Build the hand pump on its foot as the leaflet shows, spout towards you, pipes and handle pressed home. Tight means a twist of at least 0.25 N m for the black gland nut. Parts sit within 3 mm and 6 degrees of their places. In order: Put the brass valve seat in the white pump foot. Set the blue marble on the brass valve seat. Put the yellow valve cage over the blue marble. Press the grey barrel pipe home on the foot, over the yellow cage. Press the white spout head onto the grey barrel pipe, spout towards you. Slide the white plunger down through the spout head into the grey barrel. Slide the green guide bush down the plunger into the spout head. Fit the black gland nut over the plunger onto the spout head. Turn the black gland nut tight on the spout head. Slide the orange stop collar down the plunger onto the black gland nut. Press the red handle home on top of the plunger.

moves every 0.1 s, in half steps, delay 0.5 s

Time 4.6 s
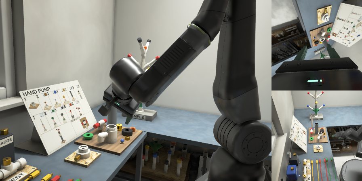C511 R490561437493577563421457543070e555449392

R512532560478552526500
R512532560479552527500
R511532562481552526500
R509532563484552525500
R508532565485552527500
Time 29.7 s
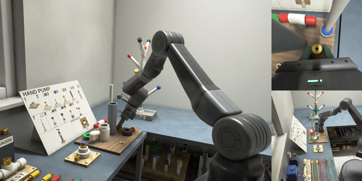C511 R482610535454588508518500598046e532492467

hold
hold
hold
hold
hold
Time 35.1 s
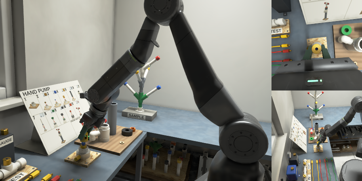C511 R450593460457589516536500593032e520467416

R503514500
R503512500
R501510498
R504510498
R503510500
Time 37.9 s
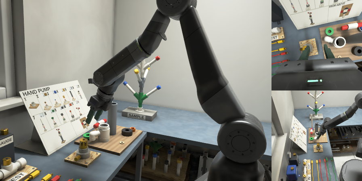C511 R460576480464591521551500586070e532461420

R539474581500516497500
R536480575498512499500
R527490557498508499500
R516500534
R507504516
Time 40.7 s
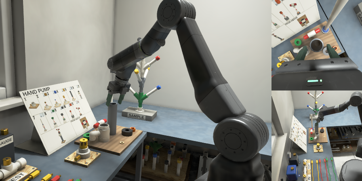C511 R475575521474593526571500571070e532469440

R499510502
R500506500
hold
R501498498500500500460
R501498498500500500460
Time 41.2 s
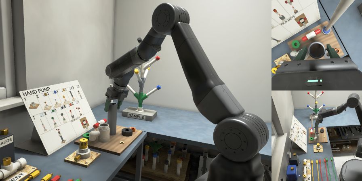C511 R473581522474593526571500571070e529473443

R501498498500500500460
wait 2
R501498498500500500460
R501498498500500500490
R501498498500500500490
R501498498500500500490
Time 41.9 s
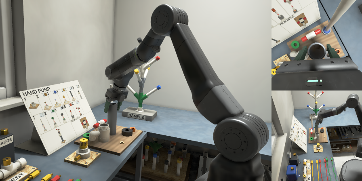C511 R473582522474593526571500571053e529474443

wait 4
R501476498
R500452497
R498426487500494500500
R492412475500488500500
R485412456500486500500
R477420438500484500500
R471436423500482500500
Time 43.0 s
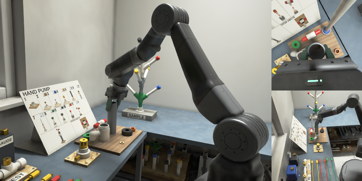C511 R473577522474593526571500571049e530472442

R469452413500482500500
R468468405500482500500
R465478402500480500500
R464488401500480500500
R466498401499482502500
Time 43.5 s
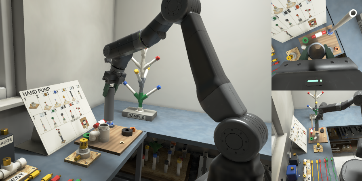C511 R467554507471593522559500581049e537462429

R466506401499482502500
R467512403500484500500
R470522412500488500500
R475528424500492500500
R486526451499496502500
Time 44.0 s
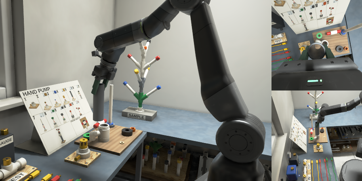C511 R457551480467593516544500590049e539457416

R494520476499498502500
R499512492
R501506496
R503502497
hold
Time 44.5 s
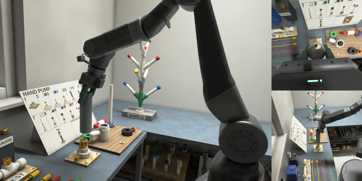C511 R450558460466593513536500593049e537456409

hold
hold
hold
hold
hold
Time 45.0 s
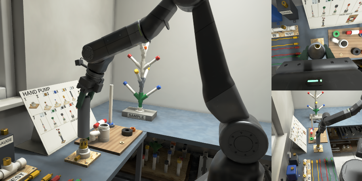C511 R450559460466593513536500593049e536457409

R503496500
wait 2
R503498500
hold
R503502500
R503520500
R503538500
R503540500
R504534498
R504524498
R503516500
R503512500
R503510500
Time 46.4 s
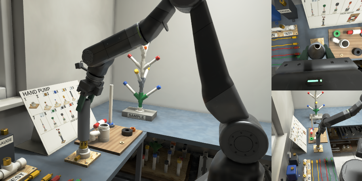C511 R450566460466593513536500593049e533458410

R504508498
R504506498
R501508498
R503510500
R503510500
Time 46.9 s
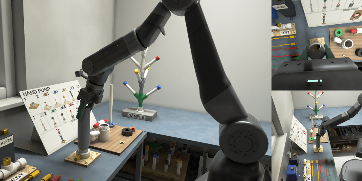C511 R450571460466593513536500593049e531460411

R503508500
R503508500
R503510500
R502510501
R502512501
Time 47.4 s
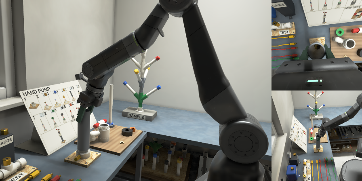C511 R450574460466593513536500593049e529461412

R500518500
R499524502
R499528502
R500534503
R500536503
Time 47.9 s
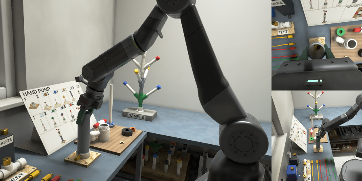C511 R450576460466593513536500593049e528462412

hold
hold
R502522501
R503508500
R503502500
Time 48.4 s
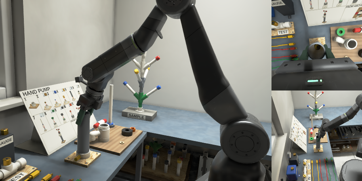C511 R450576460465593513536500593049e527462413

R503496500
R503494500
hold
hold
R503494500498500499517
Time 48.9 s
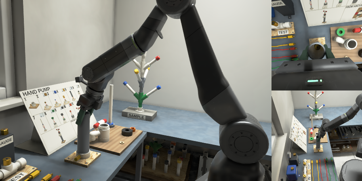C511 R450576460465593513536500593049e528462412

hold
hold
hold
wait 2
R504490498
R503472500
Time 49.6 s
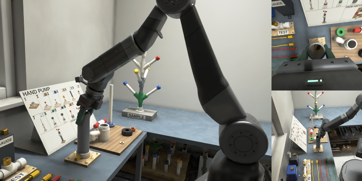C511 R449576460465593513536500593066e528461412

R503456500
R503450500
R508448506500496500500
R513444519500492500500
R526456540500486500500
R539488565500478500500
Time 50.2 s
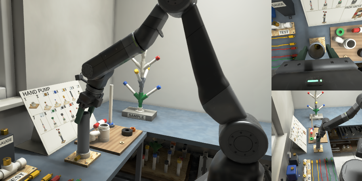C511 R450570460466593513536501593066e531460411

R546516579500472500513
R548530580501470498500
R547538577501468498500
R546544576500468500500
R544550574500468500500
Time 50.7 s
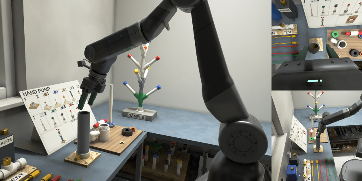C511 R454559466465593510528500596066e538457414

R541554569501470498500
R534560558501474498500
R525566545500480500500
R514558527500486500500
R504538511
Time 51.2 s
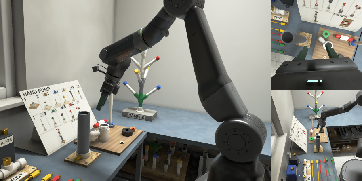C511 R467571490464593498496500600066e535464430

R499520502
R500510500
R500506500
hold
hold
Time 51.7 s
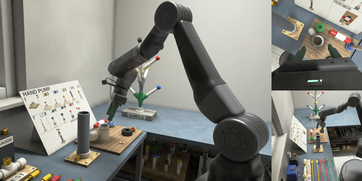C511 R472586501465594492479501598079e531473444

hold
hold
hold
hold
hold
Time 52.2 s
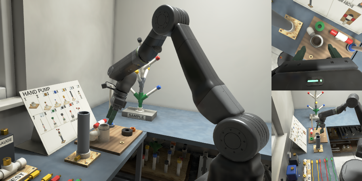C511 R472588501466594493480500598079e530474444

R500498497
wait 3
R495516496
R487536494
R481550494
R481552494502500501500
R484546494
R488536495
R490526497
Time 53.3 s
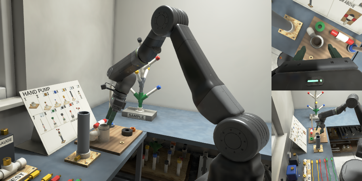C511 R470593500466594492480500598079e528476445

R493518496
R497514497
R498510499
R498506499
hold
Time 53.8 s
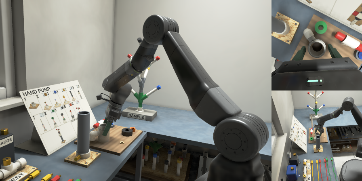C511 R466604500465593493480500598079e522482448

hold
R501496498500500500460
R501498498500500500460
R500498500500500500460
hold
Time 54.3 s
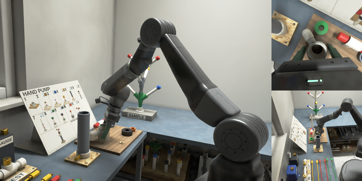C511 R465607499465593493480500598079e520484449

hold
R501498498500500500460
R501498498500500500490
R501498498500500500490
R501498498500500500490
hold
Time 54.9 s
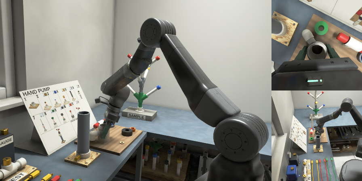C511 R465606499465594493480500598058e520484449

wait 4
R503476497500498500500
R501452496500490500500
R498430487502470501500
R495420478500450500500
R495420472500440500500
R493428471499438502500
R495436469497438500500
R494438466500438500500
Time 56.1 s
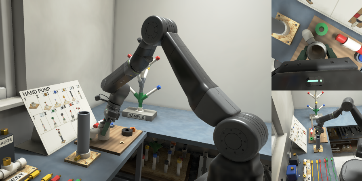C511 R464598498466594490469499595058e523480447

R493442465500438500500
R493444465500438500500
R493448465499438502500
R491450461499438502500
R492452459500438500500
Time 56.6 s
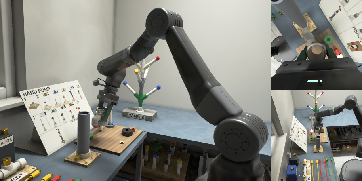C511 R463580491476594474426500567058e524476442

R491452458500438500500
R489452457498438499500
R489452454498438499500
R486454449500438500500
R483456443500440500500
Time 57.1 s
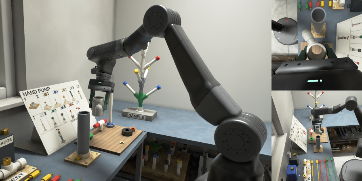C511 R460566481495594465401499513058e521475437

R481468436500448500500
R479484438499458502500
R488502458499474502500
R497514485
R503514497
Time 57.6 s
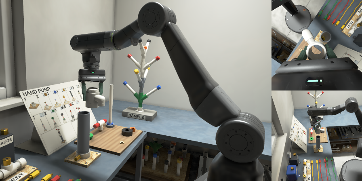C511 R456552467518594470413500450058e516474428

R501510498
hold
hold
hold
hold
